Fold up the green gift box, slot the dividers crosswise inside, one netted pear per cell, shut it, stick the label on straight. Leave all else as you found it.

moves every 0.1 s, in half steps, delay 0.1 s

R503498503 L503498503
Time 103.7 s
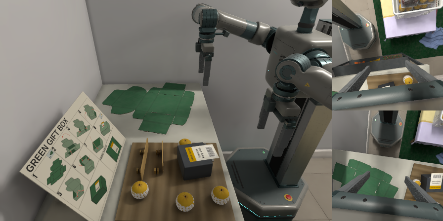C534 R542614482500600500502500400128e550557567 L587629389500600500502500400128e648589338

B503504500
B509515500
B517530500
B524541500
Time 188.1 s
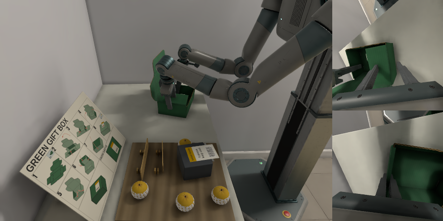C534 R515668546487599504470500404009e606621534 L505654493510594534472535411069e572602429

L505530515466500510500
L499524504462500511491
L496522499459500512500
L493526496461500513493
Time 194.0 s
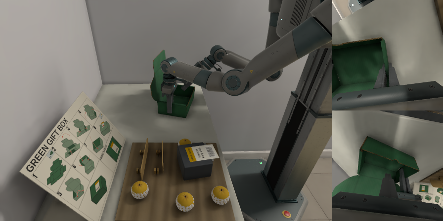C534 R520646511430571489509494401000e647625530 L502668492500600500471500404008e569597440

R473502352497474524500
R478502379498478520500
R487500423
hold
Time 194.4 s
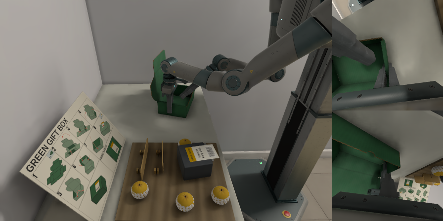C534 R516646490424561478523495403000e647625525 L502668492500600500471500404008e569597441

hold
hold
R500498500
hold
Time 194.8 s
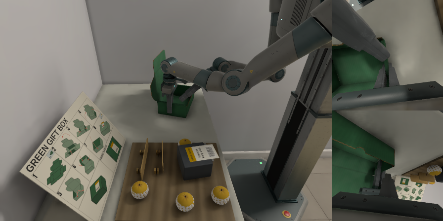C534 R516646487424560477526495403000e647625525 L502668492500600500471500404008e569597440

hold
R499500501
hold
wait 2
R501502501
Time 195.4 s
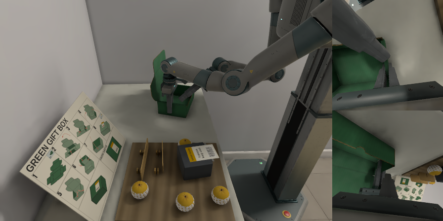C534 R515646488424560477526495403000e646625526 L502668492500600500471500404008e569597440

R501514501
R503526503
R503534503 L499504501
R503534503
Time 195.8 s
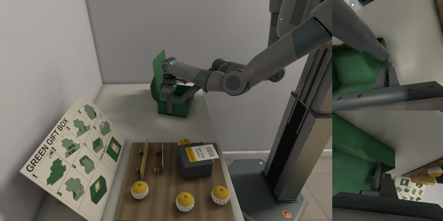C534 R515650488424560477526495403000e647625526 L502668492500600500471500404008e569597440

R501534501 L499510501
R503538503 L499514501
R504544504 L499518501
R504550504 L499522501
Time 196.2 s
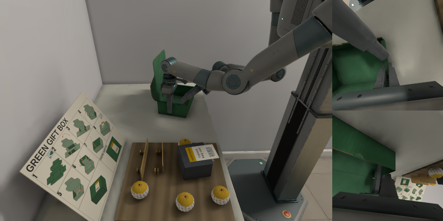C534 R515651488421557476526495403000e648625527 L502668492500600500471500404008e568596441

R504552504502498491500
R504552501
hold
hold
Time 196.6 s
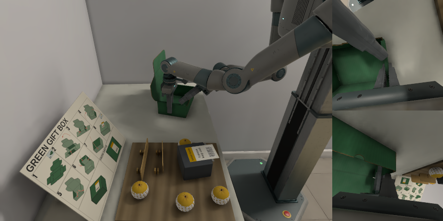C534 R515651488420555475526495404000e648625529 L502668492500600500471500404009e568596441

hold
hold
hold
hold
